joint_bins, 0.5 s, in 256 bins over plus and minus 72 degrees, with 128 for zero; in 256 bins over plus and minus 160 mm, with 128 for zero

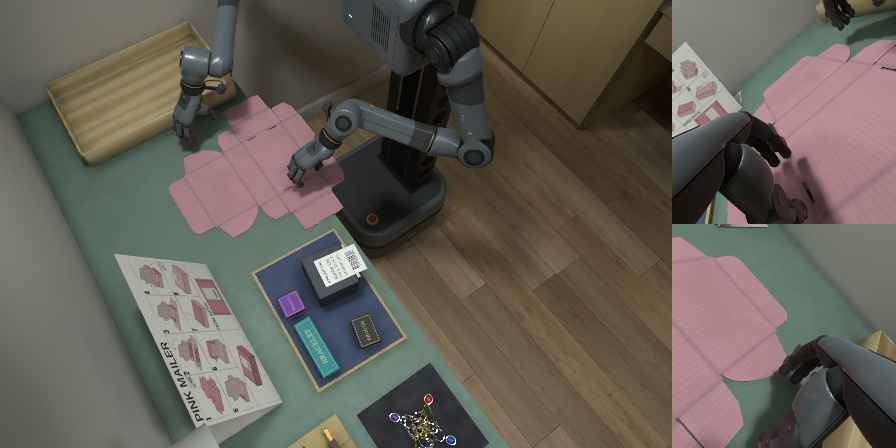R joints 44 58 -61 104 50 -63 47, 583 -190 848, -23 -5 -97, 95 19 -24, 70, tips 17 4 123, 28 90 125, 6 90 125, -16 90 121. L joints -9 35 -47 130 -15 -71 52, 409 103 825, 7 -1 -100, -99 10 -8, 50, tips 17 -12 124, 26 -78 125, 6 -78 125, -15 -79 121. Torso joints 666. Base. Camera 778 800 2063, -25 -37 -90, -82 57 -1

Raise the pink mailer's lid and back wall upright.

150 108 125 86 153 129 90 186 128 128 128 128 128 128 128 128 128 128 128 128 116 120 99 119 70 142 151 90 128 123 128 127 134 128 128 134 128 129 134 128 128 128 128 128
